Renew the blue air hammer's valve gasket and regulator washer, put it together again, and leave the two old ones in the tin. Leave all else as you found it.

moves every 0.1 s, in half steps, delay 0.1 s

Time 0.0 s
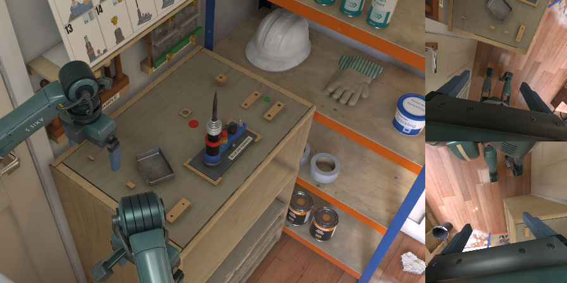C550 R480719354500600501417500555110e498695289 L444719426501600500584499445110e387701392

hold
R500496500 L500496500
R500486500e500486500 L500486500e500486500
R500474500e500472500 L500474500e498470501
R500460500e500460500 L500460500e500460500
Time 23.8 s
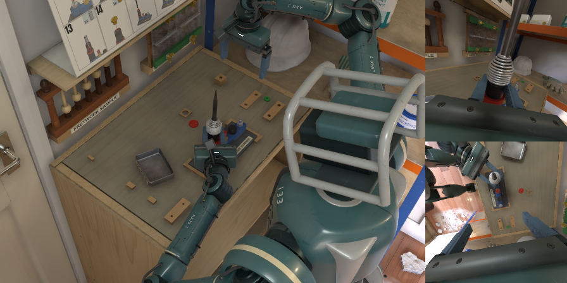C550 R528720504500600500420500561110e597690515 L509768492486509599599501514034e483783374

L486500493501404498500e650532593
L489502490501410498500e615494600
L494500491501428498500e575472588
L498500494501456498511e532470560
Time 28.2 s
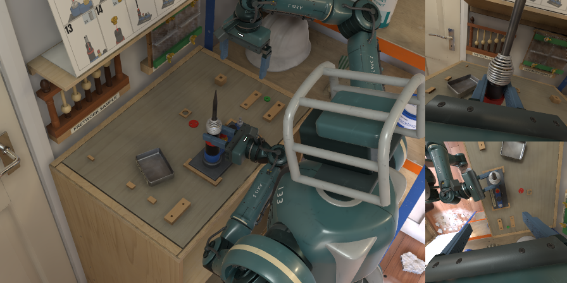C550 R528720504500600500420500560110e597690515 L505768490413508548549501587033e517786401

L507498511500578500500e393514416
L509498512500598500500e357492397
L515500511500606500500e344462394
L518498506502604499500e350428407
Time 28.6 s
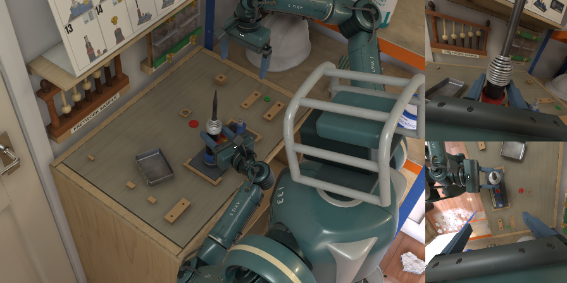C550 R528720504500600500420500560110e597690515 L507768491447509584585501553045e498788386

L519498501502596499500e364400430
L516500498500590500500e382378458
L512502499500586500500e402360490
L508500498500584500500
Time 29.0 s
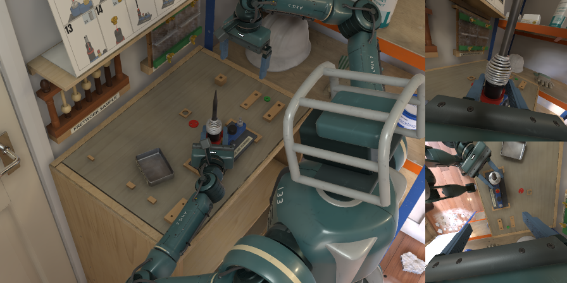C550 R528720504500600500420500560110e597690515 L511768492513509599599500487045e470770371

L507500494500582500500
L504498493500580500500
L504500493498578501500
L506500490499574502500
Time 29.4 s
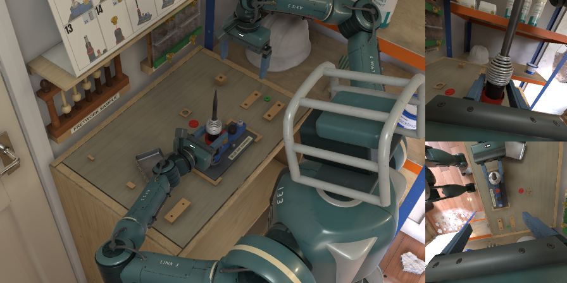C550 R528720504500600500420500560110e597690515 L513768491565508575576500435045e461745379

L507500488501572502500
L505500488500564500500
L502500491500552500480
L501500496500516500500
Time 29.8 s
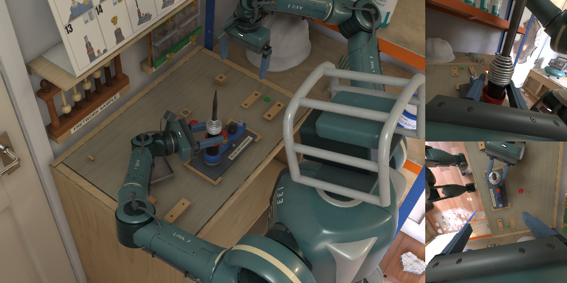C550 R528720504500600500420500560110e597690515 L513767489593509535535500406045e470740399

L501500502500478500500
L496500507500448500500
L494500510499436498500
L492500510499430498500e451510399
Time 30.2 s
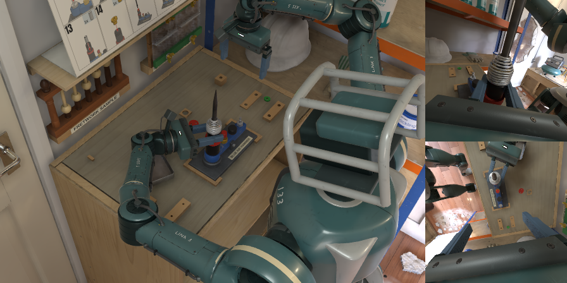C550 R528720504500600500420500560110e597690515 L514768489591509541541500409034e467740395

L492500510500424500500
L492500508500422500500
L492500508498420499500
L491500506498422499500
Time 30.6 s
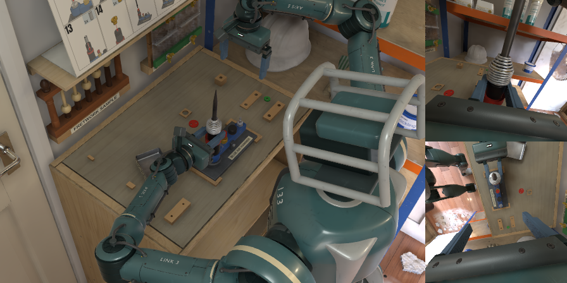C550 R528720504500600500420500560110e597690515 L512768491563508577578501437034e460747376

L491500504500420500500e580652483
L490500503500416500500e613648512
L488500501501410498500e637630541
L485500500501408498500
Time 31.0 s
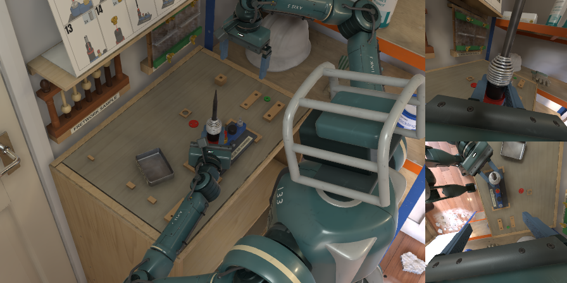C550 R528720504500600500420500560110e597690515 L509768492502509600600501498034e475776372

L486500495501406498500
L486502493499404498500e651534595
L491502490499408498500e613492603
L496502491501426498500e573470591
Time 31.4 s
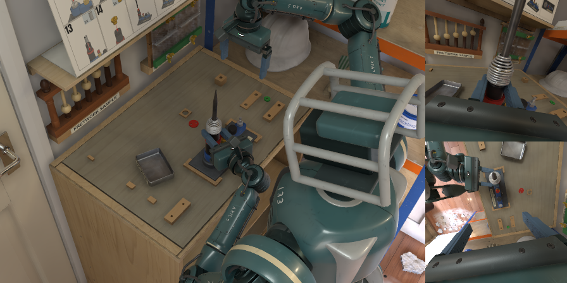C550 R528720504500600500420500560110e597690515 L507768491439508579579501561034e506792387

L500502494501456498511e534470557
L504502499501502498500
L506500507499546498500
L505500511500582500500e386510412
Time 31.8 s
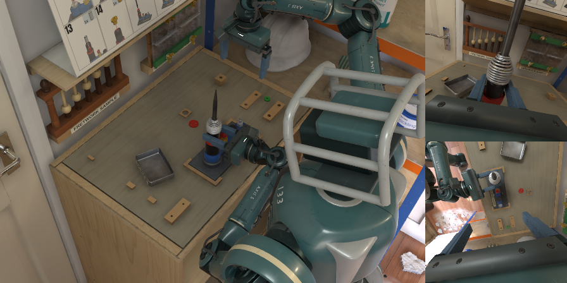C550 R528720504500600500420500560110e597690515 L506768490417509556556500583044e514787399

L509498512502602501500e351484394
L515498509502606501500e342454394
L518498506500602500500e353422412
L519498501500594500500e370396437
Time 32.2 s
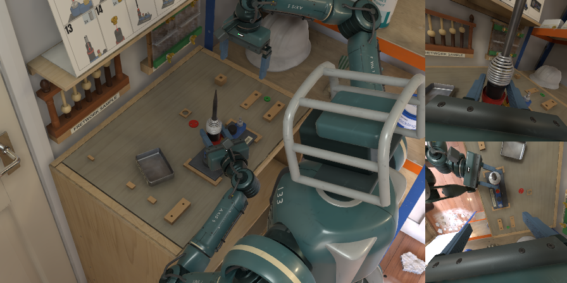C550 R528720504500600500420500560110e597690515 L508768492467508594595500533045e488785379

L516500498500588500500
L512500497500586500500
L507498496500584500500
L505498495500582500500
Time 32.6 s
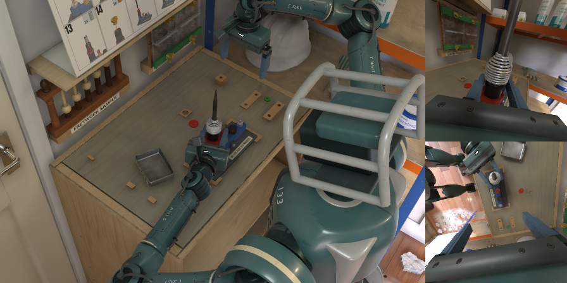C550 R528720504500600500420500560110e597690515 L511768492523509597597500477045e465762371

L505500495498580501500e494406572
L506500492498576501500
L508502490498574501500
L505500488500570500500
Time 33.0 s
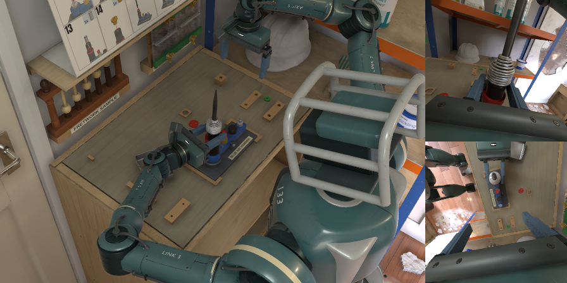C550 R528720504500600500420500560110e597690515 L513767490576508564564500423045e462742384

L503500489500564500500
L502500491500546500480
L501500498500508500500
L499500504500470500500
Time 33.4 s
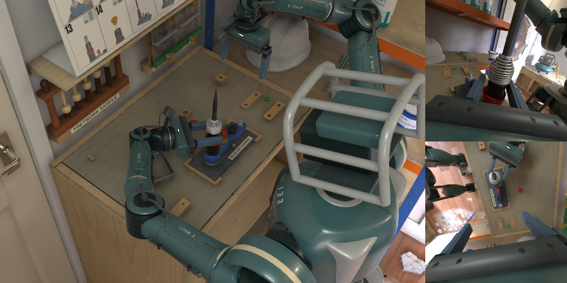C550 R528720504500600500420500560110e597690515 L513767489596509526526500403042e474741404

L494500510500444500500
L494500510500434500500e440502396
L492500510500428500500e453512400
L490498511499424498500
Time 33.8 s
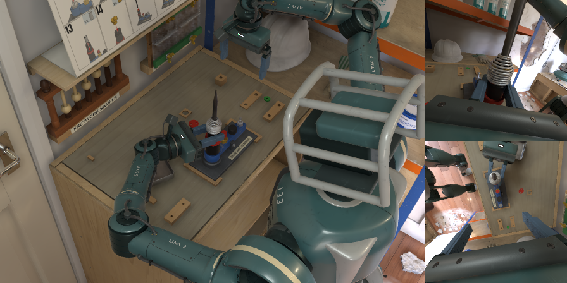C550 R528720504500600500420500560110e597690515 L513767489587509548549500413034e464741389

L490498509499422498500
L491498506498420501500
L491500504498422501500
L491500504499420498500e584646489
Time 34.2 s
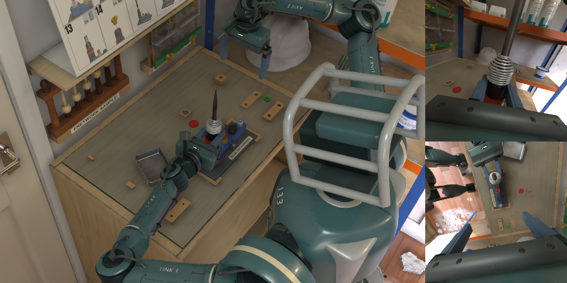C550 R528720504500600500420500560110e597690515 L511768492542508590591501458033e462755372

L488498503499414498500
L486498502499410498500
L485500498499406498500e649594571
L486500495501404498500e649558587
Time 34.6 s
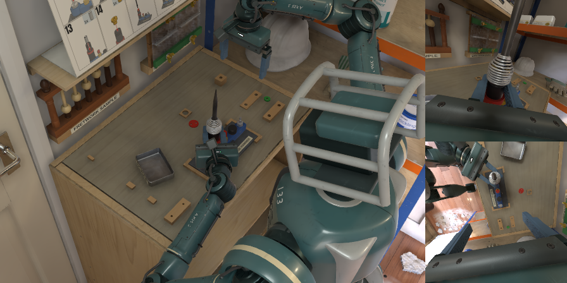C550 R528720504500600500420500560110e597690515 L509768492482509598598501518033e484783375

L488500493501404498500e645524599
L491500490501414498500e618494595
L496500491499432498500e574472584
L500500494501454498500e540472560
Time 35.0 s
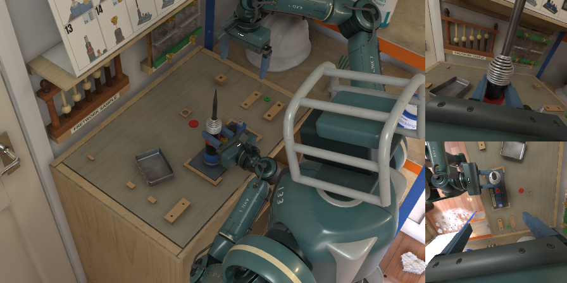C550 R528720504500600500420500560110e597690515 L506768490425508566566501575033e512790394

L503500495501478498500
hold
hold
L505500503501524498512
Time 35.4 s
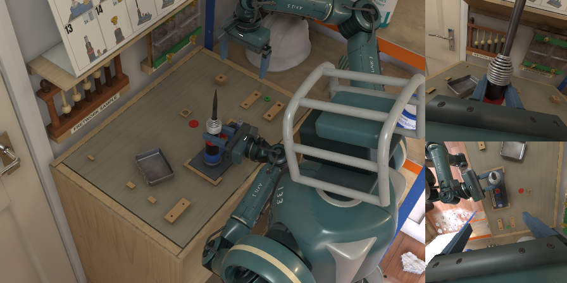C550 R528720504500600500420500560110e597690515 L505768490413508548549501587033e517786402

L508500506501550498500
L507500511500578500500e395514414
L509500512501598502500e359492396
L515498509502606501500e344460392
